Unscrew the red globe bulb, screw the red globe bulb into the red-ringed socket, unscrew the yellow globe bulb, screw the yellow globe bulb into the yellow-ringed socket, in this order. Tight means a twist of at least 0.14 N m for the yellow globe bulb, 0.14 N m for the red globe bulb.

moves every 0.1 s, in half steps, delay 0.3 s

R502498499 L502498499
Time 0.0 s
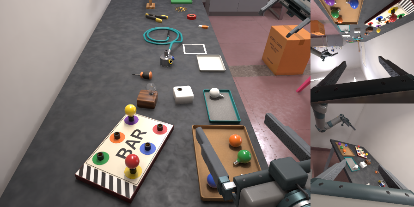C539 R614585479423526441436460566128e721619481 L537578334481511598402507480128e602637262

hold
L500500504497502503500
L495504515495504509500
L489508526492508516500
L485512536488510524500
L479518549482514531500
L475522560477518539500
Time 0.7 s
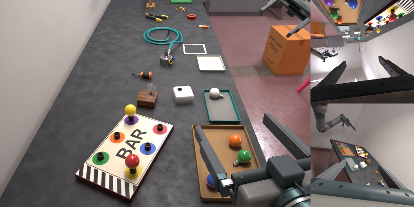C539 R614585479423526441436460566128e721619481 L537579335482512598402504482128e601637262

R504498499 L472528570473522545500
L469532577470528553500
L468536582466532559500
L467542584462534565500
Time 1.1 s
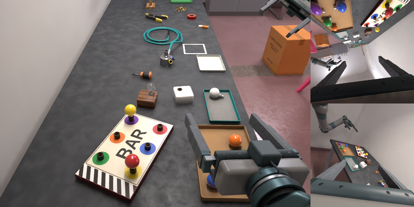C539 R614585479423526441436460566128e721619481 L533582344488519597402485490128e594635264

L466546583459538570500
L465552579456542574500e402440520
L463556573452546578500e401434523
L459560564451550580500e403426522
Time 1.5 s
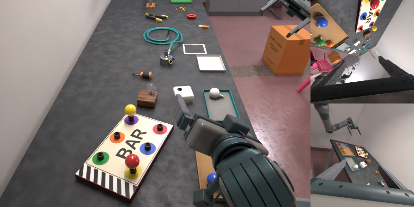C539 R614585479423526441436460566128e721619481 L527588357496535594412454514128e580630266

L456562550447554582500e408418518
L451562535446556580500e414414516
L447560517443558577500e421410513
L442558502441558573500e428408510
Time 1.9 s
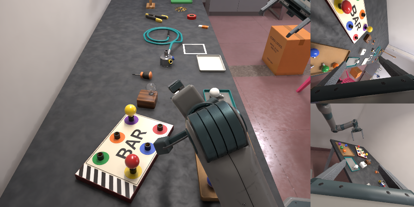C539 R614585479423526441436460566128e721619481 L520598369499558582446431548128e564620269

L438554484440558570500e437408508
L434546471439556563500e446410505
L431540457441554556500e453412502
L431530448442550549500e461416499
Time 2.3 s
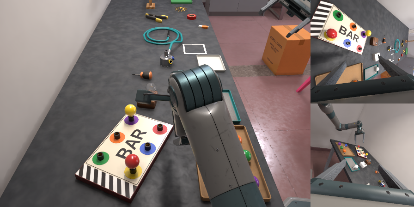C539 R614585479423526441436460566128e721619481 L511608373493579560496439579128e551606271

L435524440444546544500e469422498
L439514439449542538500e475430497
L446508440453536532500e480438497
L453504441458530525500e484446498
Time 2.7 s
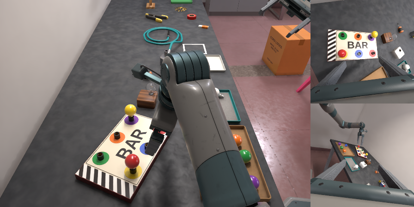C539 R614585479423526441436460566128e721619481 L500615366481592535537473589128e543592272

L462500449464524519500
L470498458471518514500
L481496469480512510500
L490498480
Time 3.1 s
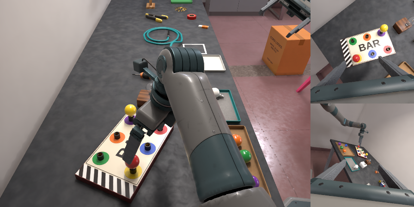C539 R614585479423526441436460566128e721619481 L491617357470594515557505582128e540581271

hold
L500498496498502501500
hold
hold
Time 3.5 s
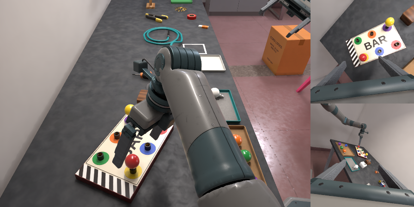C539 R614585479423526441436460566128e721619481 L487617352466594507562516577128e539576270

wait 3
L504494499
L506494498
hold
L506496498
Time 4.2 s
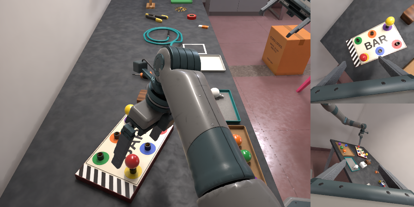C539 R614585479423526441436460566128e721619481 L487617352466594507562517577128e539575270

hold
hold
L498512501500496494477
L491528504498492486460e489522530
L487540505497488475460e481528549
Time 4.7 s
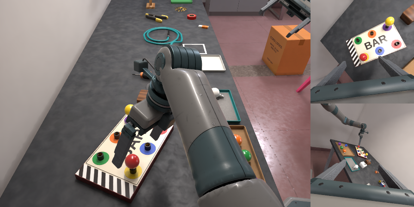C539 R614585479423526441436460566128e721619481 L488617352466594507562517577128e539575269

L486542508495484467470e475526562
L490544508495482461500e474526569
L494544507494482459500e476522568
L498548505495486465500e481516555
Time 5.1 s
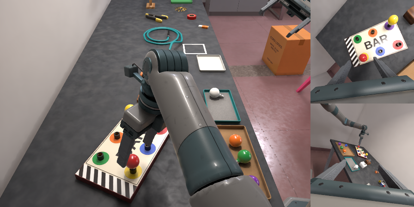C539 R614585479423526441436460566128e721619481 L486622352475597505560512579074e537577273

L501550502497490475500e485506538
L502544499e493504520
L502534499e497506510
L502520499499498498500e500508506
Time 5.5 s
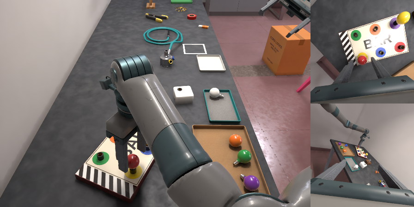C539 R614585479423526441436460566128e721619481 L484630353496600501554502584069e533580283

L502510499
hold
hold
hold
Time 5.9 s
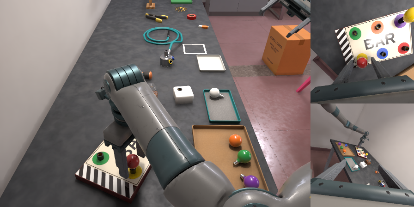C539 R614585479423526441436460566128e721619481 L484635353500600500552500585069e533581285

L504498499501500502463
hold
hold
hold
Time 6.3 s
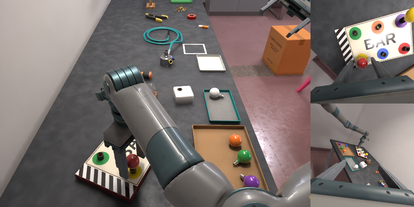C539 R614585479423526441436460566128e721619481 L484636353500600500552500585067e533581285

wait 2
L503500501500494500500
L503502501500486500500
L503502501500470500500
L503502501500450500500
L503502501500424500500
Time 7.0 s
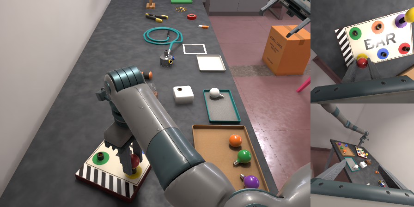C539 R614585479423526441436460566128e721619481 L484636353500600500552500586038e533581284

L503502501500400500500
L503502503500378500500
L503502503500364500500e503526514
L503502503500356500500
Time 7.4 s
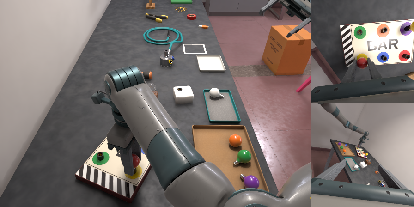C539 R614585479423526441436460566128e721619481 L484636353500600500531500595038e533582285

L503502503500352500500
L501502504500350500500e503530518
L501500504500350500500
L501500504501350502500e506534519
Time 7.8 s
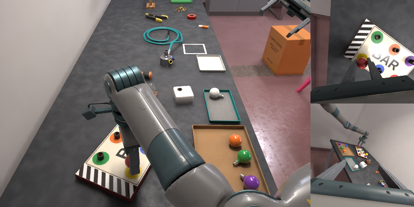C539 R614585479423526441436460566128e721619481 L484636354500600500461500592038e533584286

L501500502501350502500
L501498502501350502500e507538523
L501498502501350502500
L500498500501350502500
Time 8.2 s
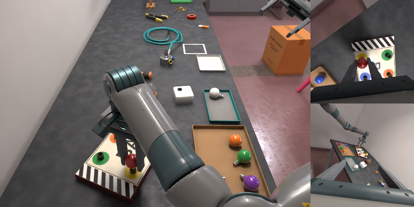C539 R614585479423526441436460566128e721619481 L484636354500600499406500534038e534588288

L500498500501350502500e508540529
L500496500501350502500
L500496500501348502500
L499496498501348502500e506522519
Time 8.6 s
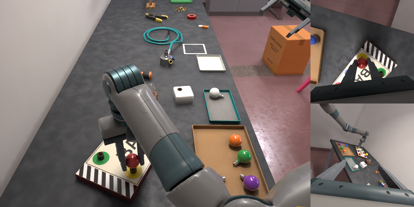C539 R614585479423526441436460566128e721619481 L484635354500600500412500453038e535593291

L501496497500350500500e503512512
L501496497500350500500e500502506
L503496497500352500500e500500504
L503496497498352501500e499498503
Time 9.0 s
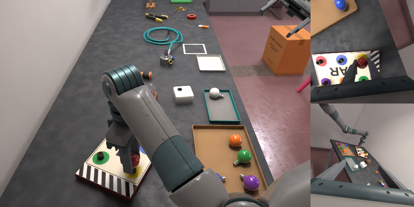C539 R614585479423526441436460566128e721619481 L483635354500600500475500403038e536599295

L503496497498352501500e499500503
L503496497500350500500e499500503
L503496497500354500500e498498501
L503496497500372500500e494484491
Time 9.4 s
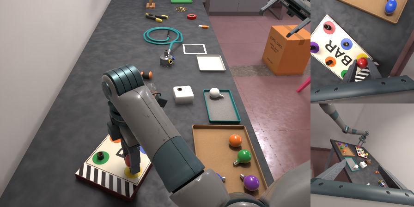C539 R614585479423526441436460566128e721619481 L483635354500600500555500417038e536599295

L504496499500396500500e491470482
L504496499500432500500
hold
hold
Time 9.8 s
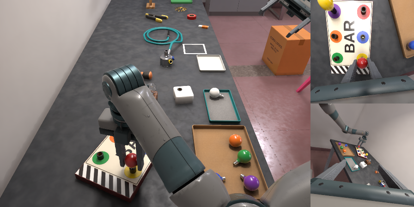C539 R614585479423526441436460566128e721619481 L483635353500600500598500482038e536599294

hold
hold
hold
L504496499500500500514
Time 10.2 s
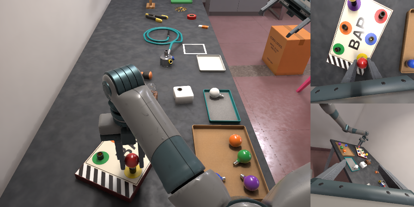C539 R614585479423526441436460566128e721619481 L484635353500600500599500511038e536596292

hold
hold
hold
L502498499500514500500e493480494
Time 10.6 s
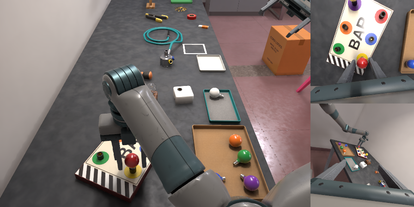C539 R614585479423526441436460566128e721619481 L484635353500600500599500512052e536596292

L503498501500536500500e487452479
L502496499500570500500e482422466
L504496499500602500500
L503496497500624500500
L504498499502638499500
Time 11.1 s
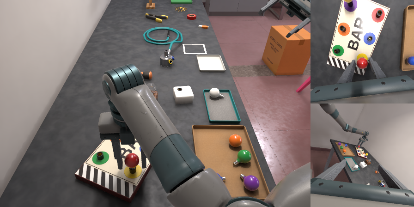C539 R614585479423526441436460566128e721619481 L484635353500600500600500500052e535593290

L504498499502642499500
L503498501502644499500
L502496499500644500500
L502496499500644500500
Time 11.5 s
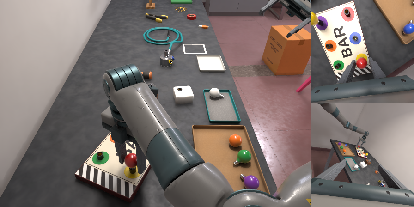C539 R614585479423526441436460566128e721619481 L484635353500600500578500437052e533583286

L503496501500644500500
L504498500500644500500
L504498499500646500500
L502496499502646499500
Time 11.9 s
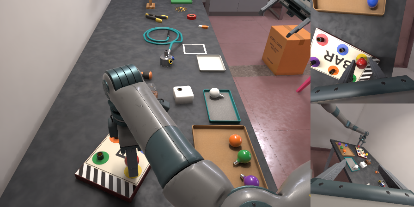C539 R614585479423526441436460566128e721619481 L484635353500600500508500400052e532580285

L502496499502646499500
L503498501500644500500
L503498501500644500500
L503496501500644500500
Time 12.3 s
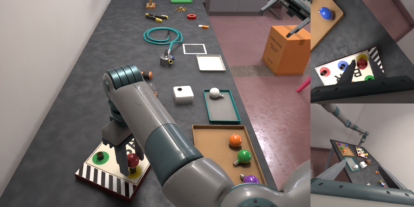C539 R614585479423526441436460566128e721619481 L484635353500600500433500426052e532578284

L502496499500644500500
L502496499500644500500
L504498499500646500500
L502498499500646500500
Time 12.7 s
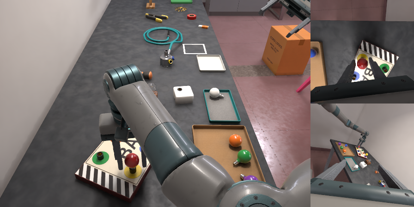C539 R614585479423526441436460566128e721619481 L484635354500600500400500497052e532576284

L502498499500646500500
L503498501500644500500
L504496500500644500500
L504496500500644500500
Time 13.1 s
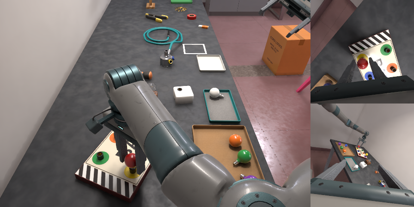C539 R614585479423526441436460566128e721619481 L484635353499600500429500571052e532575283

L504496499500636500500
L502496499500618500500
L502498499500590500500
L502498499500558500500
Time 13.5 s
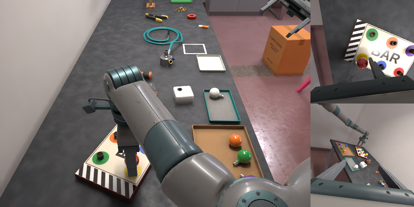C539 R614585479423526441436460566128e721619481 L484635354500600500502500600052e532573283

L502498499500532500500
hold
hold
hold
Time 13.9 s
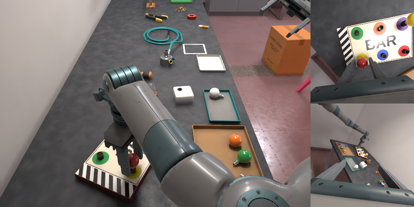C539 R614585479423526441436460566128e721619481 L484635354500600500549500587052e532573283

L503496501498500501480
hold
hold
hold
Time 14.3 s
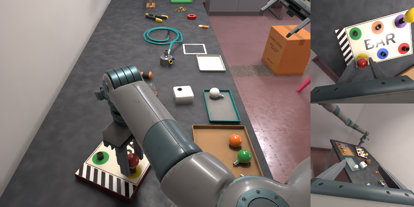C539 R614585479423526441436460566128e721619481 L484635354500600500552500585052e531573283

hold
hold
L504498499500486500500
L504498499500462500493
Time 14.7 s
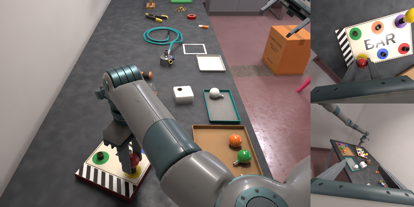C539 R614585479423526441436460566128e721619481 L484635354500600500552500585038e531573283

L504498499500430500504
L504498499500398500500
L504496499500374500500
L504496499501360502500
L504496499501356502500
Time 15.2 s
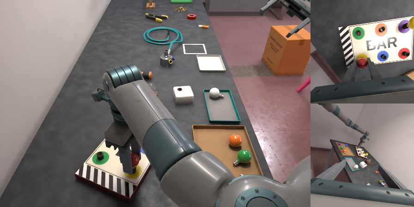C539 R614585479423526441436460566128e721619481 L484635354500600500537500593038e531573283

L504496499500354500500
L502496499500354500500
L502496499500354500500
L502496499501354502500
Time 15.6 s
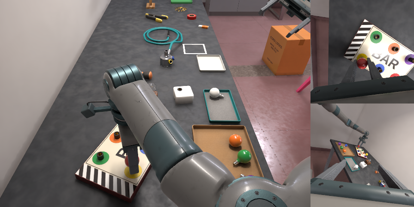C539 R614585479423526441436460566128e721619481 L484635354500600500465500594038e532574283

L502496499501352502500
L502496499501352502500e501518508
L504496499500352500500
L504496499500354500500
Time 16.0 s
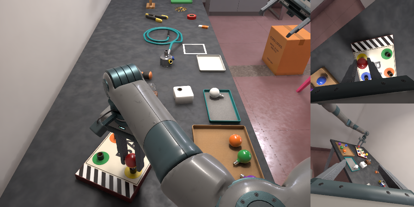C539 R614585479423526441436460566128e721619481 L484635354500600500408500539038e532575283

L504496499501354502500
L504496499501354502500
L502496499500354500500
L502496499500354500500
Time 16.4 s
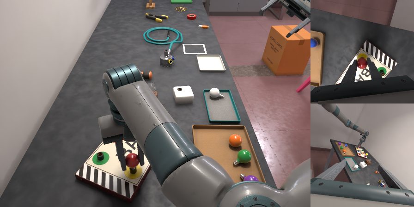C539 R614585479423526441436460566128e721619481 L484635354500600500409500458038e532577284

L502496499500354500500
L502496499498352501500
L504496499500352500500
L504496499500352500500
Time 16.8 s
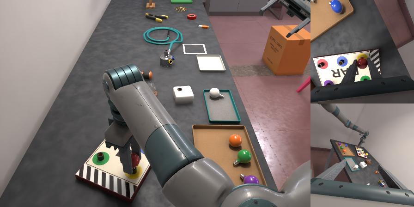C539 R614585479423526441436460566128e721619481 L484635354500600500468500405038e532578284

L504496499500354500500
L504496499500354500500e501522513
L504496499500354500500
L504496500500364500500
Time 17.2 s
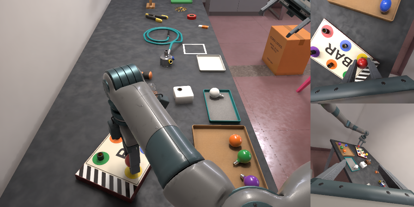C539 R614585479423526441436460566128e721619481 L484635353500600500548500412038e533580284

L503496501500384500500
L503496501500416500500
L502496499500450500500
hold
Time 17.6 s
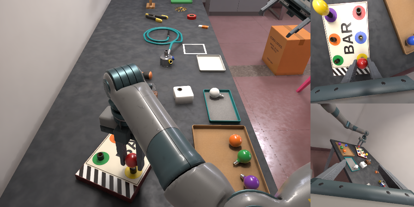C539 R614585479423526441436460566128e721619481 L484635353500600500597500474038e533583285

hold
hold
hold
L504496500500500500514
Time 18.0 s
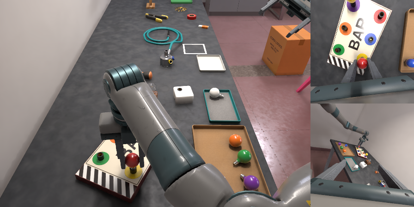C539 R614585479423526441436460566128e721619481 L484635353500600500599500511038e533584286

hold
hold
L502498499
L502498499500504500500
